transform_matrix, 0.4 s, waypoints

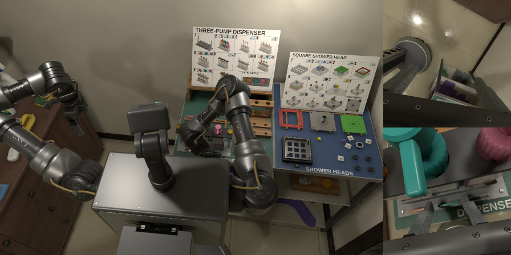R 450 -63 907, 49 -2 -87, -5 -100 0, 54. L 381 420 1166, 0 0 -100, 99 16 0, 110. Base. Camera -260 -150 2057, 58 11 -81, 11 -99 -6
right matrix: 0.871 -0.046 0.489 0.450 -0.042 -0.999 -0.020 -0.063 0.490 -0.003 -0.872 0.907; gripper: 0.054
left matrix: -0.156 0.988 0.001 0.381 0.988 0.156 0.001 0.420 0.001 0.001 -1.000 1.166; gripper: 0.110
base: 0.000 0.000 0.000

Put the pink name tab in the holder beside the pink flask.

right matrix: 0.871 -0.046 0.490 0.460 -0.041 -0.999 -0.021 -0.059 0.490 -0.002 -0.872 1.025
left matrix: -0.156 0.988 0.001 0.380 0.988 0.156 0.001 0.420 0.001 0.002 -1.000 1.166
